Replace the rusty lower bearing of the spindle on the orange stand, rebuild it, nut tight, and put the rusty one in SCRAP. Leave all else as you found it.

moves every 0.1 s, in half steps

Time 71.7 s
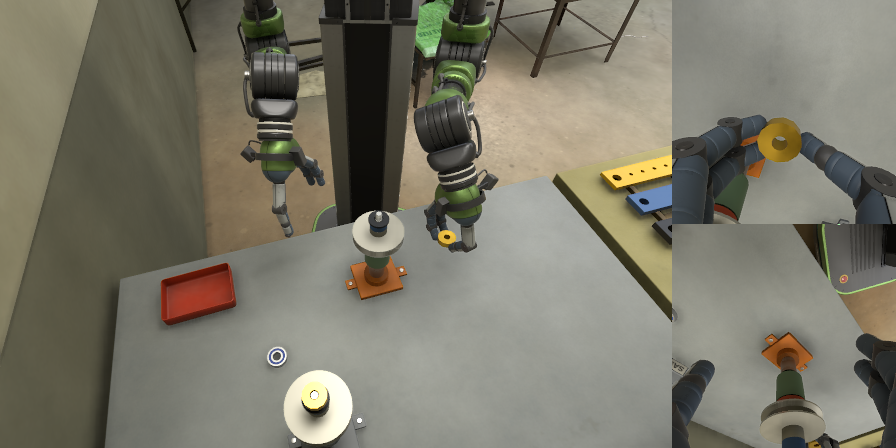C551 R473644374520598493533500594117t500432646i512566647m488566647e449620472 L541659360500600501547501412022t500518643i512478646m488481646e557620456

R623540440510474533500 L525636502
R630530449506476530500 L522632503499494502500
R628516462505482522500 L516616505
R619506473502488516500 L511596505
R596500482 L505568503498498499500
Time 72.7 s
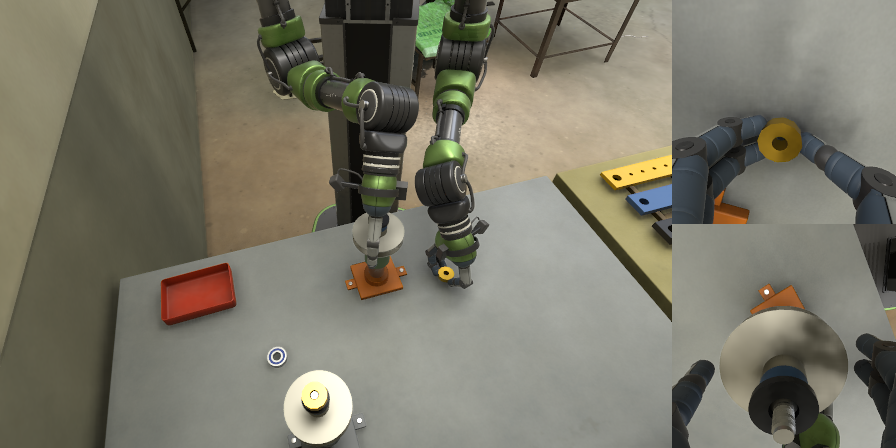C551 R507650362499600500518500598117t500432646i512566647m488566647e465615450 L545689360500600500551500414022t500518643i512478646m488481646e558620458

hold
hold
hold
R497498501
hold
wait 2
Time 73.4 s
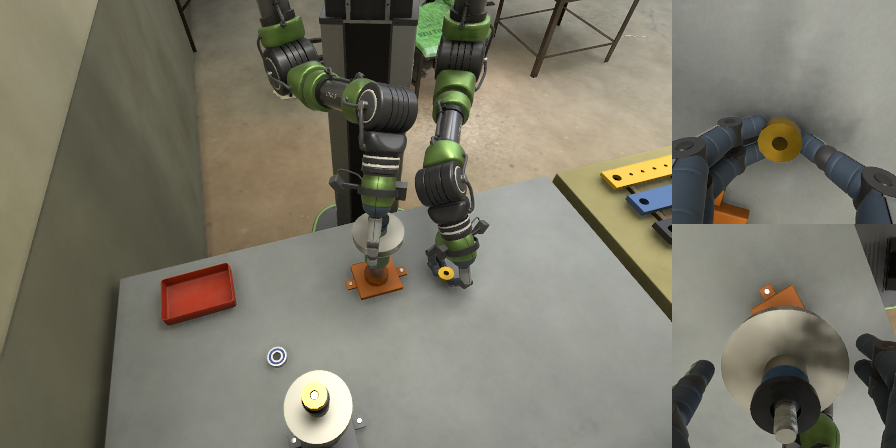C551 R507650362500600500518500598117t500432646i512566647m488566647e465615450 L545689360500600501551501414022t500518643i512478646m488481646e558620458

L499498502500500500500
hold
hold
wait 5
Lt500472486i500530486m500526488
R501500503t500509500i500492500m500492500 Lt500486495i500515495m500513496
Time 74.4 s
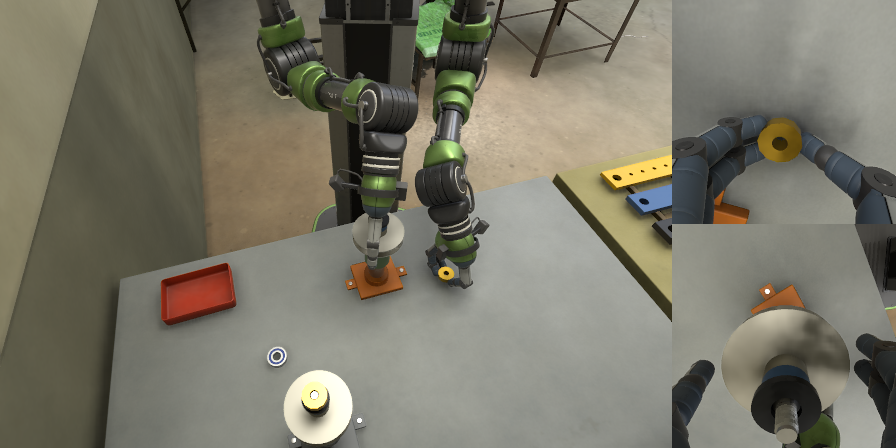C551 R507650362500600500518500598117t500432646i512566647m488566647e465615450 L545689360500600501551501414022t500518643i512478646m488481646e558620458

R502500504t500511500i500489500m500489500 Lt500501500i500500501m500500501
R502498504498502499500t500511500i500489500m500489500 Lt500501500i500498500m500498500
R501498503t500511499i500490499m500490499 Lt500502500i500497500m500497500
Rt500511500i500489500m500489500 Lt500502500i500496500m500496500
R499500502501500498500t500502500i500499500m500499500 Lt500509500i500491500m500490500
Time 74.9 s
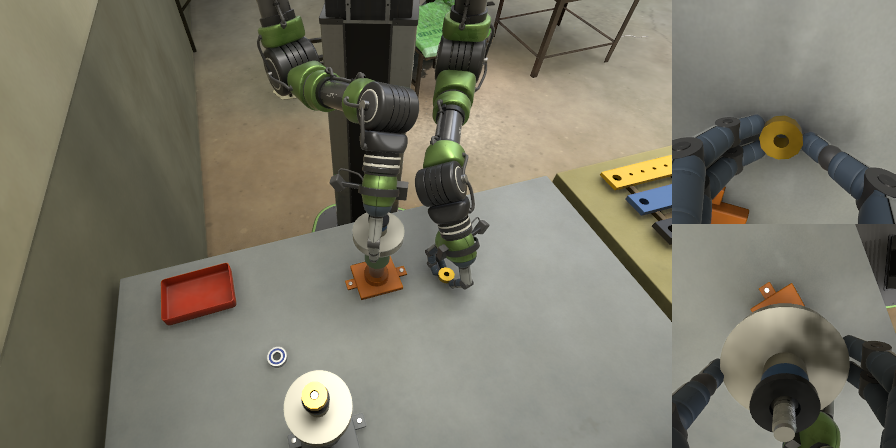C551 R507650362500600499519501598090t500446645i512553647m488553647e465615450 L545689360500600501551501414028t500522644i512476646m488478646e558620458

Rt500517500i500489501m500488501 Lt500520501i500480500m500480500
R499496502t500533497i500476500m500476500 Lt500521501i500475499m500474499
R498490503500500500500t500541493i500469498m500468498 Li500477498m500476498
R499478504 Li500488499m500488499
R499456504t500543491i500466496m500465496 Lt500504500i500501500m500500501
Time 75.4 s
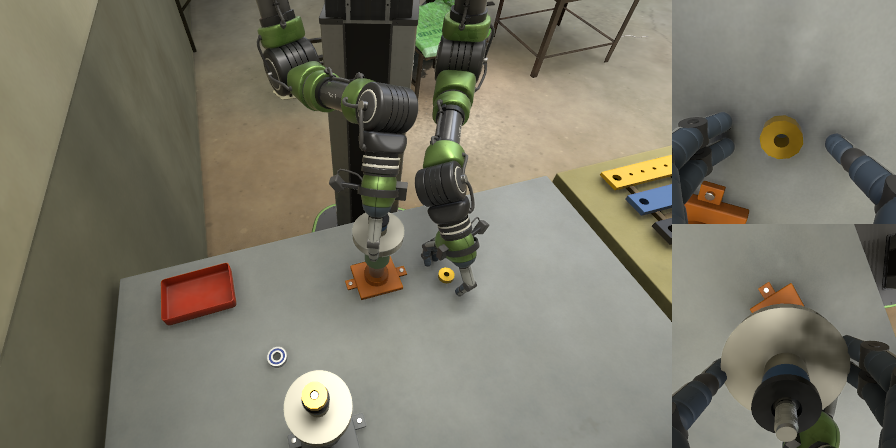C551 R507649362500600500519500598086t500448645i512551647m488552647e465615450 L545689360500600501551501414077t500544645i512449645m488450645e558620458

R501432503 Li500507501m500505501
R501406503 Lm500506501
R498390503
R491390503 Lt500499500m500501500
R479402503 Lt500499500m500501500
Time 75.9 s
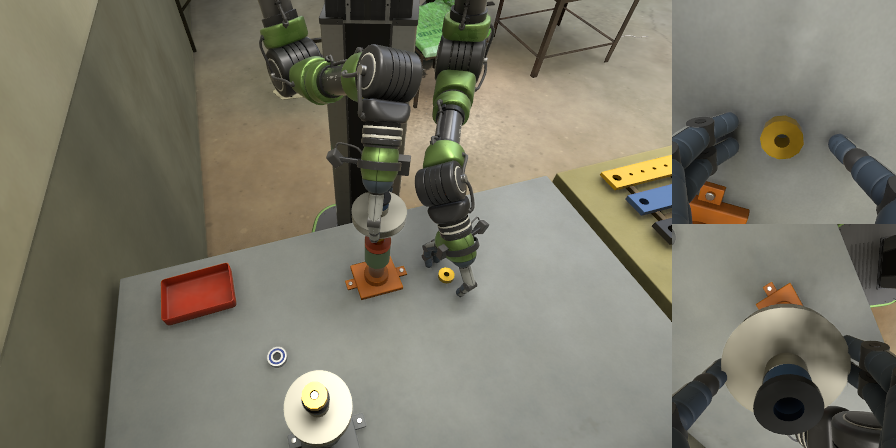C551 R507633362501600500519500598086t500449645i512552647m488552647e468613446 L545689360500600501551501414074t500546645i512455646m488455647e558620458

R450426500500504500500
R420454498500506500500
R397482497500510500500 Lm500501500
R388508498500512500500
R395540500500514500500
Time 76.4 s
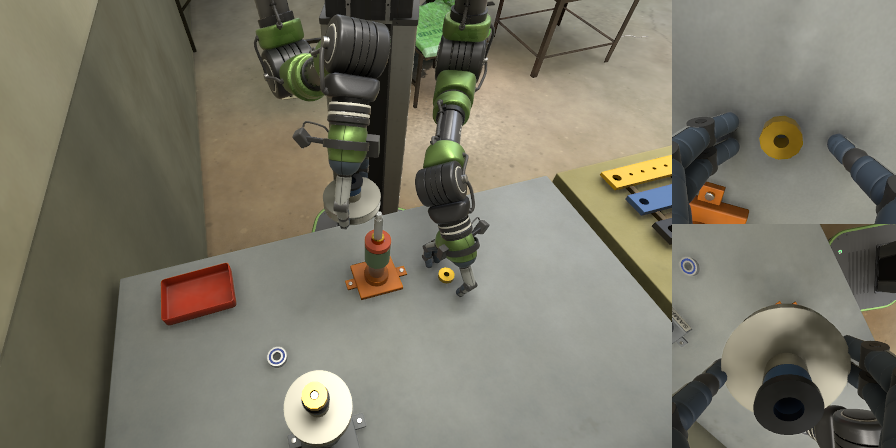C551 R493625361501600500523500597086t500449645i512552647m488552647e464613445 L545689360500600501551501414072t500545645i512455646m488456646e558620458

R407568499500514500500 L499496502
R425592501500516500500 L501484503
R440604501499516502500 L498466503499502502500
R451612501499518502500 L488438507495508508500
R458616501499516502500 L475416512490516515500
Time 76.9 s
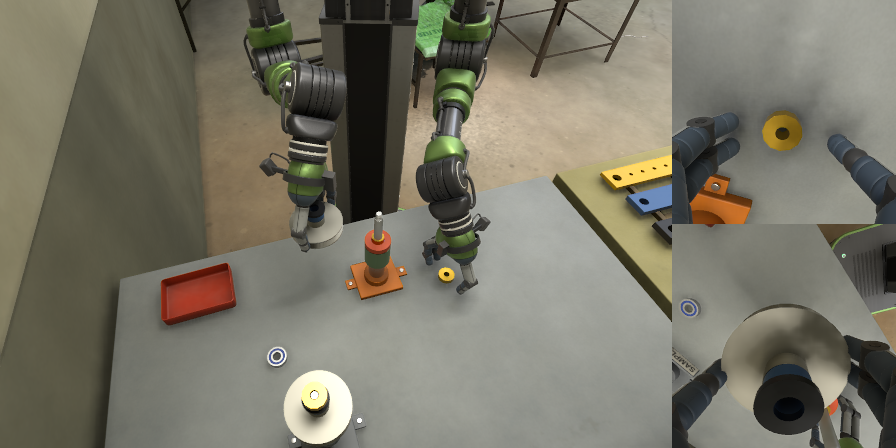C551 R478642360500600500533500594086t500449645i512552647m488552647e456617453 L545685360499600500550501414072t500545645i512455646m488456646e558620459

R463618502500516500500 L457406517486524524500
R465618503500516500500 L445408521486530529500
R465618503500516500500 L434416521485532533500
R467618502499516502500 L423426519487532534500
R468618501499514502500 L408442509489532536500
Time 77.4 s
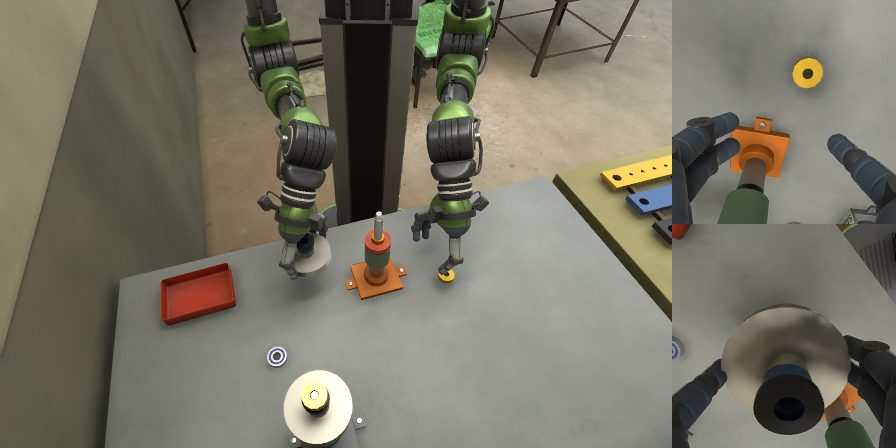C551 R471664360500600500542499591086t500449645i512552647m488552647e454618458 L536670363482598493535500406072t500545645i512455646m488456646e560619468

R473616501498512499500 L395456500491532535500
R477604502498508499500 L392474493494524527500
R484586502498506499500 L395486488495516518500
R492562502 L412494488
R496542502 L433498492
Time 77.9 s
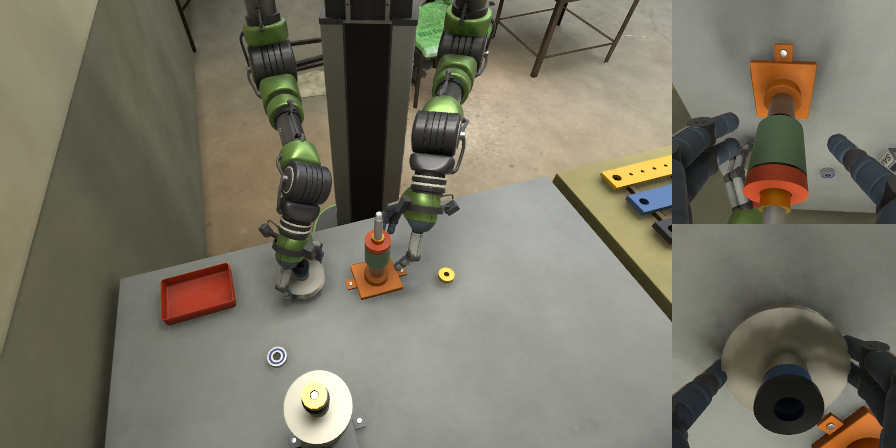C551 R467685360500600500549500587086t500449645i512552647m488552647e453618458 L515663363463593493519500402072t500545645i512455646m488456646e560620465

R499522504 L458496494
hold
hold
hold
hold
hold
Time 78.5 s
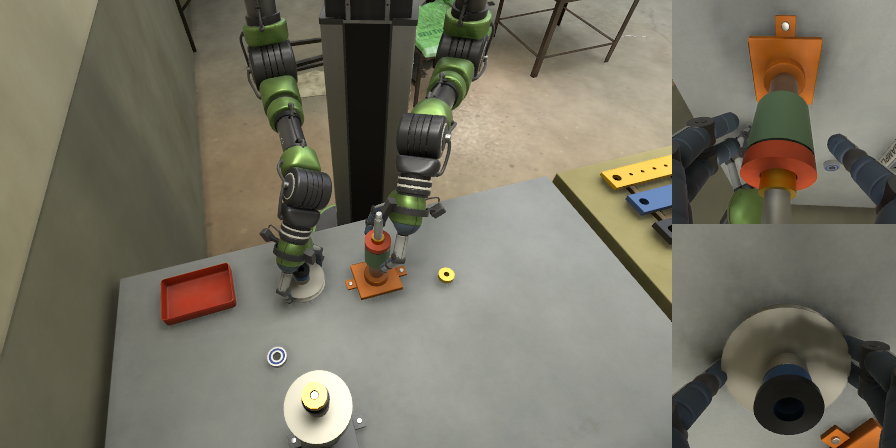C551 R466689360501600500549500587086t500449645i512552647m488552647e453618458 L508663361462592493518500402072t500545645i512455646m488456646e559620462

R499496502500500500500
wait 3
Rt500536494i500471497m500470497 L498498503t500497500i500503500m500503500
R502498501t500516499i500487500m500487500 L495498504t500489500i500511500m500511500
Rt500499500i500501500m500501500 Lt500488500i500512500m500512500
Rt500498500i500502500m500502500 Lt500488500i500512500m500512500
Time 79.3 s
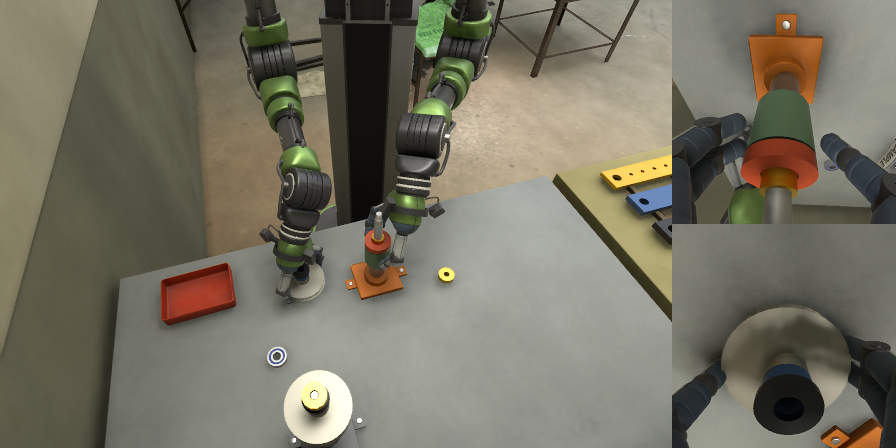C551 R466689360501600501549499587088t500448645i512553647m488553647e453618458 L508663361462592493518500402056t500537645i512463647m488464647e559620462

Rt500497500i500503500m500503500 Lt500488500i500512500m500512500
R501496503t500497500i500503500m500503500 Lt500499500i500501500m500501500
R501484503t500488500i500510500m500510500 Lt500490497i500507498m500507498
R501466503498500499500t500487500i500510500m500510500 Lt500476491i500518495m500517495
R499438502494494494500t500491501m500507500 L499494502t500464483i500528490m500528490
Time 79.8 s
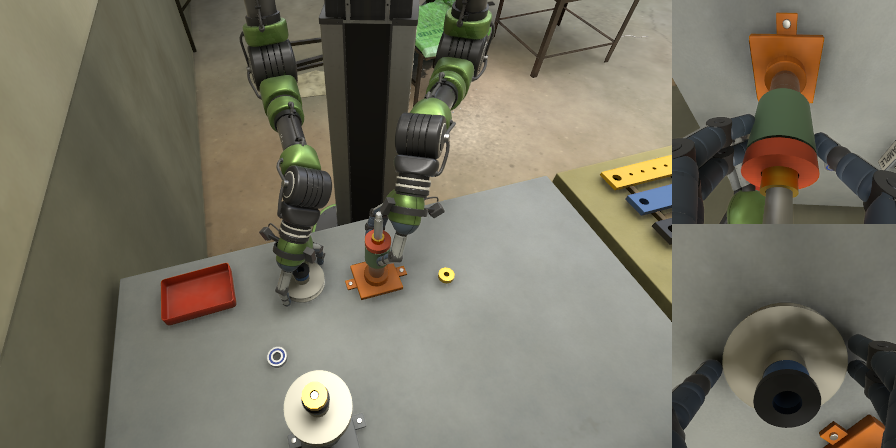C551 R466688360501600500549499587109t500437645i512562647m488563647e453618458 L508663361462592493518500402042t500529645i512470646m488471646e559620462

R499416504492488487500 L501490503i500528490
R503410507490480479500 L501482503500500500500t500465485i500530490m500529490
R511414509487476472500t500501500 L501476503t500467485
R525430516486472467500 L501468503
R541444522485470464500 L501462503t500466485
